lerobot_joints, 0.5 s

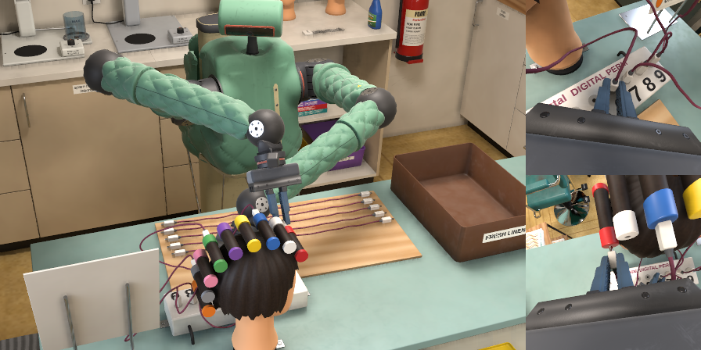R joints -44 141 51 85 -80 61 46, 961 -326 289, 56 -5 -82, -10 -99 0, 12. L joints 106 -6 -107 70 81 -33 40, 883 -439 86, 48 -60 -64, -78 -63 0, 12. Torso joints 510. Base. Camera 2145 -909 1210, -78 35 -52, 41 91 0
{"right_j1.pos": -44.4, "right_j2.pos": 141.2, "right_j3.pos": 50.7, "right_j4.pos": 85.4, "right_j5.pos": -80.5, "right_j6.pos": 60.8, "right_j7.pos": 46.4, "right_grip.pos": 11, "left_j1.pos": 106.3, "left_j2.pos": -6.4, "left_j3.pos": -107.5, "left_j4.pos": 70.4, "left_j5.pos": 81.3, "left_j6.pos": -33.2, "left_j7.pos": 40.1, "left_grip.pos": 11, "t1.pos": 509.7, "forward.pos": 0.0, "left.pos": 0.0, "turn_left.pos": 0.0}

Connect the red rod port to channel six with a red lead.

{"right_j1.pos": -45.5, "right_j2.pos": 142.0, "right_j3.pos": 50.9, "right_j4.pos": 83.4, "right_j5.pos": -80.1, "right_j6.pos": 60.4, "right_j7.pos": 45.4, "right_grip.pos": 0, "left_j1.pos": 105.7, "left_j2.pos": -6.7, "left_j3.pos": -108.0, "left_j4.pos": 70.1, "left_j5.pos": 81.1, "left_j6.pos": -32.8, "left_j7.pos": 40.1, "left_grip.pos": 0, "t1.pos": 509.7, "forward.pos": 0.0, "left.pos": 0.0, "turn_left.pos": 0.0}
